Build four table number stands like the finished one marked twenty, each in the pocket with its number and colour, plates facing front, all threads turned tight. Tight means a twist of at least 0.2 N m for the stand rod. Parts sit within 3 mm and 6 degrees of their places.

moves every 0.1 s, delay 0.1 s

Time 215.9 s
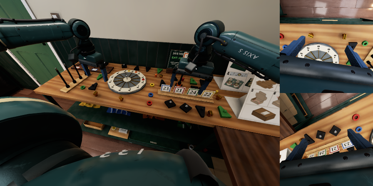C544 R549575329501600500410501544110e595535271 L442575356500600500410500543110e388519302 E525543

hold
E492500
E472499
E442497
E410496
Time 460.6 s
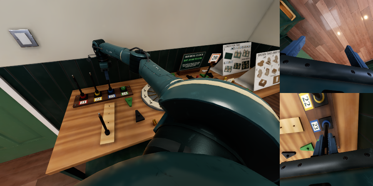C541 R442594397501600500481500598011e497543348 L378576181500600500449500414110e413554123 E447540

R500500500500559501500
R500500500500559501500
R499500500499559501500
R499500500499560500500
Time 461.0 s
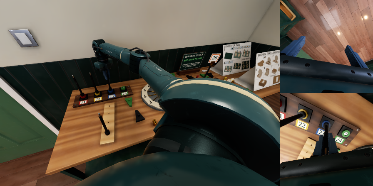C541 R442594397501600500565500576011e498543348 L378576181500600500449500414110e413554123 E447540

R499500500500560500500
R500500500500560500500
R500500501499560501500
R500500501499560501500
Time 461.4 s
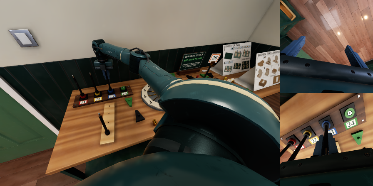C541 R442594397501600500600499496011e498544348 L378576181500600500449500414110e413554123 E447540

R500500500499560500500
R500500500500559500500
R500500500500559500500
R500500501499559500500
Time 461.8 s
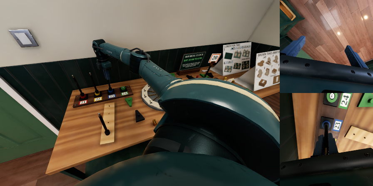C541 R442594397500600500559500419011e499544348 L378576181500600500449500414110e413554123 E447540

R500500501499559500500
R500500500499559500500
R500500500500544500500
R500500500500520500500
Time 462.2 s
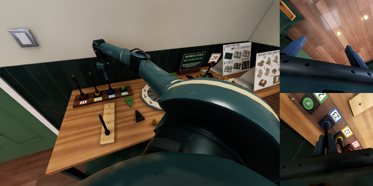C541 R442594397500600500474500403011e498544348 L378576181500600500449500414110e413554123 E447540

hold
hold
R500499500500499500510
R500499500500500500508
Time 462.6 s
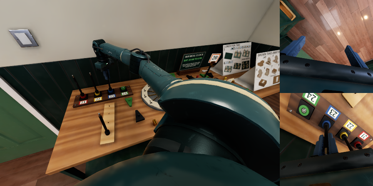C541 R442594397500600500457500410011e498544348 L378576181500600500449500414110e413554123 E447540

hold
hold
R500501500500494500500
R500501500500473500500
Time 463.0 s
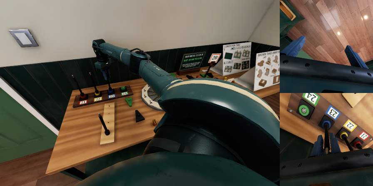C541 R442594397500600500457500410019e498544348 L378576181500600500449500414110e413554123 E447540

R500500500500453500500
R499499500500444501500
R500500500500442501500
R500500500501442501500
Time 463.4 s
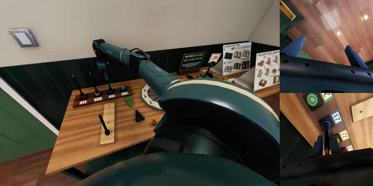C541 R442594397500600500516500401019e498544348 L378576181500600500449500414110e413554123 E447540

R500500500501442500500
R500500500501442500500
R500500500501442501500
R500500500501442501500
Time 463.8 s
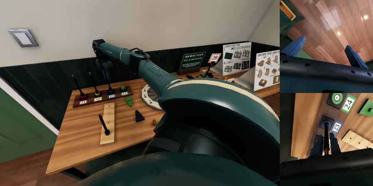C541 R442594397500600500586500449019e498544348 L378576181500600500449500414110e413554123 E447540

R500500500501443500500
R499500500501443500500
R500500500500442500500
R500500500500442501500
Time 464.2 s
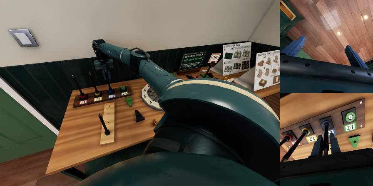C541 R442594397500600500594500533019e498544348 L378576181500600500449500414110e413554123 E447540

R500499500501443501500
R500500500501442500500
R500500500501442500500
R500500500500442500500
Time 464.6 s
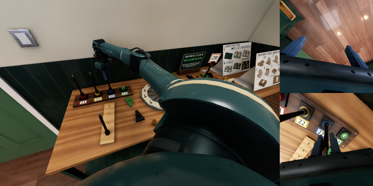C541 R442594397500600500536500593019e498543348 L378576181500600500449500414110e413554123 E447540

R501500501500443500500
R500500500500442501500
R499500500501442501500
R500500500501442501500
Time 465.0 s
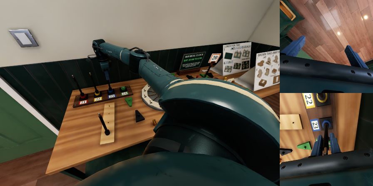C541 R442594397500600500451500587019e498543348 L378576181500600500449500414110e413554123 E447540

R500500500501442500500
R500500500500443500500
R500500500500443500500
R500500500501442500500
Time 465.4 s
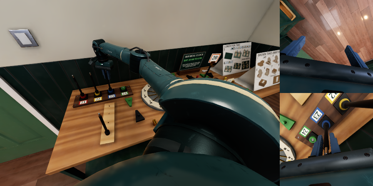C541 R441594397500600500402500519019e498543348 L378576181500600500449500414110e413554123 E447540

R500500500501448500500
R500500500500469500500
hold
R500500500500499500500
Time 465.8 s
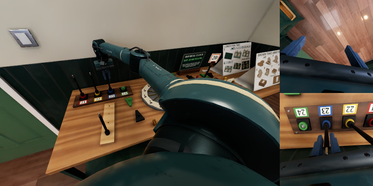C541 R441594397500600500413500451019e498543348 L378576181500600500449500414110e413554123 E447540

hold
R500500500500500500481
hold
hold
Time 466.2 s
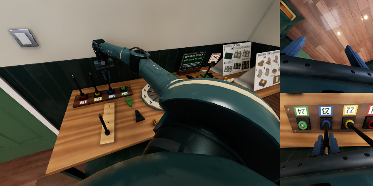C541 R441594397500600500414500449013e498543348 L378576181500600500449500414110e413554123 E447540

hold
R500500500500505500500
R500500500500524500500
R500500500499543500500
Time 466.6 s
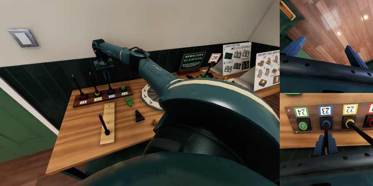C541 R442594397501600500410501456011e498543348 L378576181500600500449500414110e413554123 E447540

R500500500499552500500
R500500500499553500500
R500500499500553500500
R500500499500553500500
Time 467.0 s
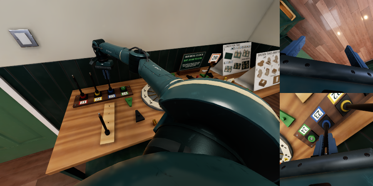C541 R442594397501600500405501531011e497543348 L378576181500600500449500414110e413554123 E447540

R500500500499554501500
R500500500499553501500
R499500500499552500500
R499500500499553500500
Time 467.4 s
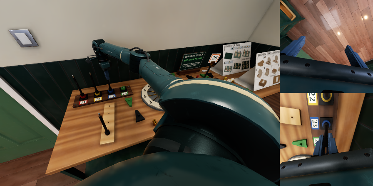C541 R442594397501600500456500590011e498543348 L378576181500600500449500414110e413554123 E447540

R499500500499554500500
R500500500500553501500
R500500500500553501500
R500500500499548500500
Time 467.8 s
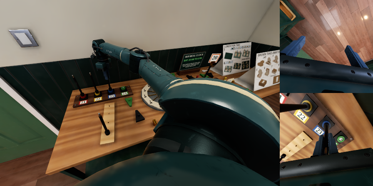C541 R441594397500600500533500594011e498543348 L378576181500600500449500414110e413554123 E447540

R500500500499529500500
R500500500500510500500
hold
hold
